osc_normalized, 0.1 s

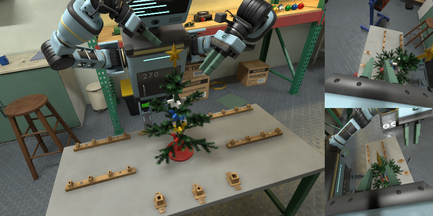R 430 -59 596, -1 70 -71, 100 0 -1, 36. L 585 67 522, -2 -67 -74, -100 4 0, 29. Base. Camera 1113 -186 769, -82 15 -56, 24 97 -9

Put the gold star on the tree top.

[-0.001, -0.145, -0.015, 0.000, 0.000, 0.000, 0.35, 0.000, 0.000, 0.000, 0.000, 0.000, 0.000, 0.48, 0.000, 0.000, 0.000]
